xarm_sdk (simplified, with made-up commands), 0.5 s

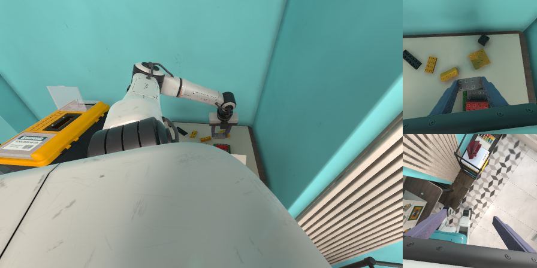R 343 -144 419, 0 0 -100, 0 -100 0, 128. L 367 650 88, 9 34 -94, 97 -26 0, 62. Base. Head 73 40. Camera 94 81 607, 22 74 -64, 96 -29 0
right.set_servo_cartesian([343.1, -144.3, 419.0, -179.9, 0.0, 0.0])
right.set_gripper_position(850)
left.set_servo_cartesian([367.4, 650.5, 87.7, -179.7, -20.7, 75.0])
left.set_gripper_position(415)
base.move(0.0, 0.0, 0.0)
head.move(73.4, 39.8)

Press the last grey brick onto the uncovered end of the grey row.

right.set_servo_cartesian([343.3, -144.0, 419.0, -179.9, 0.0, 0.0])
left.set_servo_cartesian([371.3, 610.9, 71.2, -179.9, -19.9, 67.1])
left.set_gripper_position(348)
base.move(-0.1, 0.0, 0.0)
